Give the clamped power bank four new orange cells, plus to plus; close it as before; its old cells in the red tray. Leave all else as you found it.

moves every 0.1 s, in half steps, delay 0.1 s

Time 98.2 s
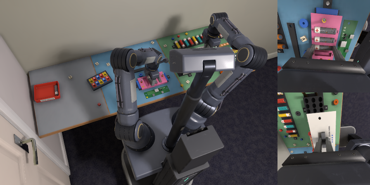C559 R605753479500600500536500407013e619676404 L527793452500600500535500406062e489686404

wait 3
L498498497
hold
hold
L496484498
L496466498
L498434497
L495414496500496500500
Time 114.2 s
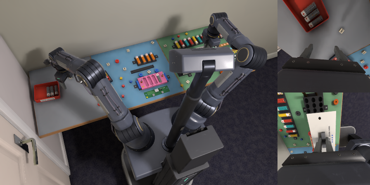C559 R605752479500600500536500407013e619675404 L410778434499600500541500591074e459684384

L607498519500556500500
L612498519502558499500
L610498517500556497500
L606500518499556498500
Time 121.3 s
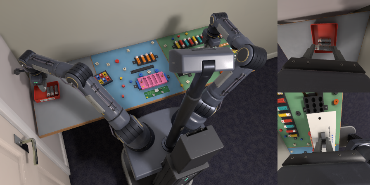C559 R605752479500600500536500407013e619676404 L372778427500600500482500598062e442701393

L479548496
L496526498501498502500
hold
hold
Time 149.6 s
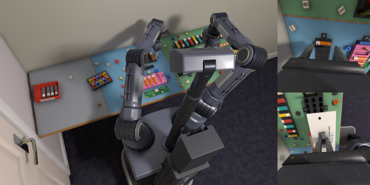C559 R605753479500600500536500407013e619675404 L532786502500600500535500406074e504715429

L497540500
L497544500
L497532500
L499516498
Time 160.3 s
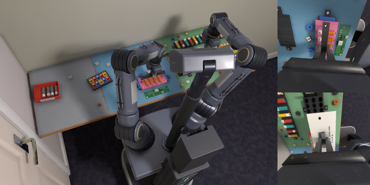C559 R605753479500600500536500407013e619676404 L530783454500600500535500406018e490683400

L499514498
L498518497
L498520497
L499520498
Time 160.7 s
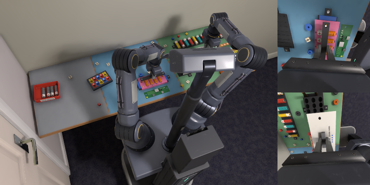C559 R605753479500600500536500407013e619676404 L529787454500600500535500406018e491684402

L499518498
L499516498
L500510497
L500504497
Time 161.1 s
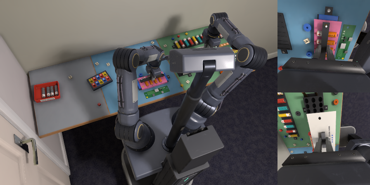C559 R605753479500600500536500407013e619676404 L529791455500600500535500407018e492685404

hold
hold
L498500497500500500511
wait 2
L499500498
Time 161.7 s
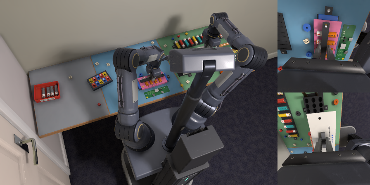C559 R605753479500600500536500407013e619676404 L529791454500600500535500407027e492685404

hold
hold
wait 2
L499466498
L501438492
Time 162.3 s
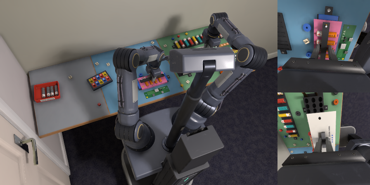C559 R605753479500600500536500407013e619676404 L529789455500600500536500407029e491685403

L512444466
L521466442
L526486428
L527500430
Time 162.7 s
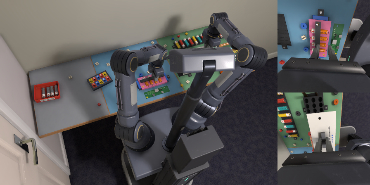C559 R605753479500600500536500407013e619676404 L533780444500600500535500406029e491679394

L520510447
L510512467
L504508482
hold
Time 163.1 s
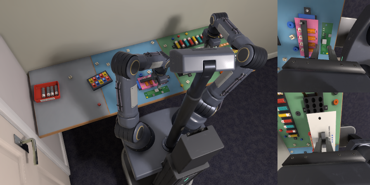C559 R605753479500600500536500407013e619676404 L536783437500600500535500407029e492678391

hold
hold
hold
L499524498
L499546498
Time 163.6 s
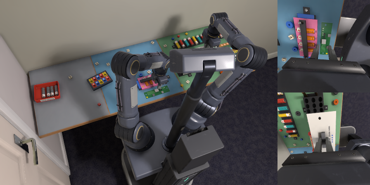C559 R605753479500600500536500407013e619676404 L536783436500600500535500407029e492678391

L498554497
L498554497500498500500e525514526
L500544497
L500530497
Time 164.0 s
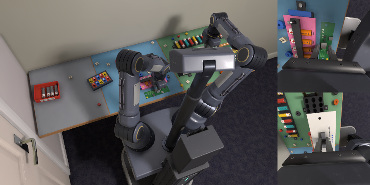C559 R605753479500600500536500407013e619676404 L536795436500600499536500407029e496681397

L499516498
hold
hold
L499498498502500499483
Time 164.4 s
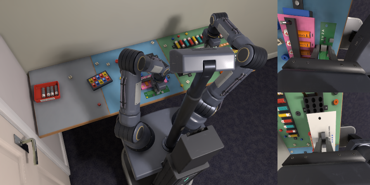C559 R605753479500600500536500407013e619676404 L536798436500600500536500407029e498682400

hold
hold
hold
hold
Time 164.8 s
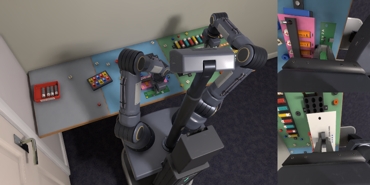C559 R605753479500600500536500407013e619676404 L536798436500600500536500407018e498682399

hold
L500498497500500500492
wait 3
L498476497
L498450497
L499426498
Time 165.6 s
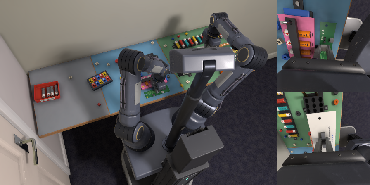C559 R605753479500600500536500407013e619676404 L536797436500600500536500407018e497681398

L498418504
L487438530
L478464557
L472488569500502500500
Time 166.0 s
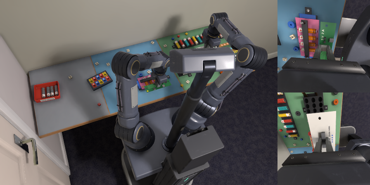C559 R605753479500600500536500407013e619676404 L535781439500600500536500407018e492678391

L473498568
L479508548
L485512534
hold
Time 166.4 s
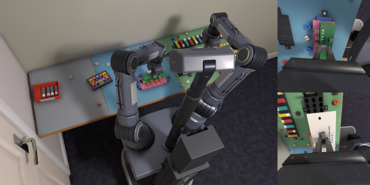C559 R605753479500600500536500407013e619676404 L530781453500600500535500406018e490682398

L497502502
hold
hold
L498502497
L498506497
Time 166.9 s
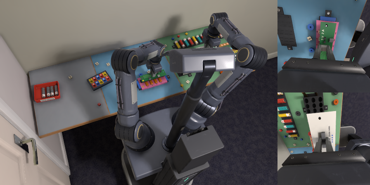C559 R605753479500600500536500407013e619676404 L529782455500600500535500406018e491683400

L498510497
L500512497
L500516497
L499520498
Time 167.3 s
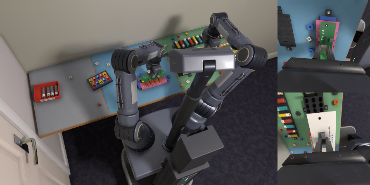C559 R605753479500600500536500407013e619676404 L529784455500600500535500407018e491683401

L498522497
L498518497
L499510498
hold
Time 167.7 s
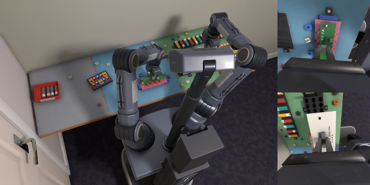C559 R605753479500600500536500407013e619676404 L529788455500600500535500407018e491684403

L500500497
hold
L500500497500500500511
hold
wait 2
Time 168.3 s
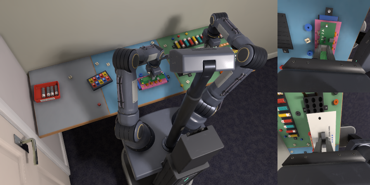C559 R605753479500600500536500407013e619676404 L529789455500600500535500407019e492685403

hold
hold
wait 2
L499476498
R495498496 L495450496
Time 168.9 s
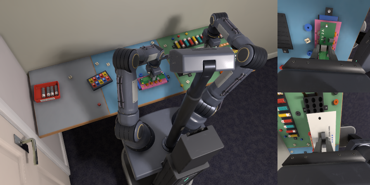C559 R605753479500600500536500407013e619676404 L529789455500600500536500407029e492685403

R473500488 L483428490
R445502477 L464420482500500500540
R418504467 L440430470500500500540
R402506463 L421448462498500501540
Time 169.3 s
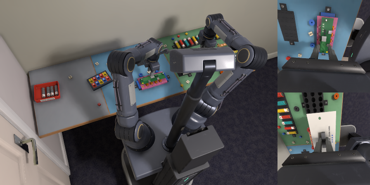C559 R597753476500600500536500407013e619675403 L524773453500600500535500406029e487680395

R396506461 L413458461498500501540
R396506461 L412462459500500500540
R398508461e506510541 L413466458500500500540
R397512460 L410466457500500500540
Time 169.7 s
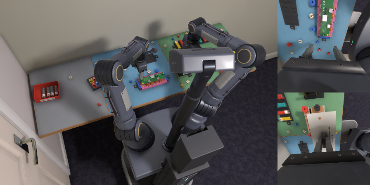C559 R575755469501600500536500407013e619676406 L505765444500600500535500406074e477676380

R398518461 L412464459500500500528
R398522461 L413464458
R401526465 L413464458
R402530463 L412464459
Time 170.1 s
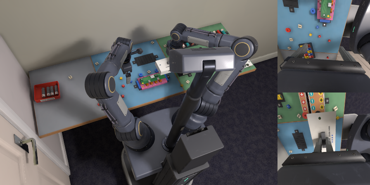C559 R550761460501600500536500407013e616681424 L483756435501600500535500406110e469674361

R404536465 L412464459
R413540468 L414466459
R440542477 L417466460
R466540485 L421466462
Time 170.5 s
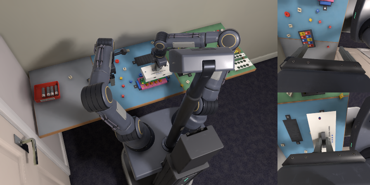C559 R532768454501600500536500407013e606685436 L466749427501600500535500406110e469674352

R487524492 L437472470
L453480478
L478490487
L494496495
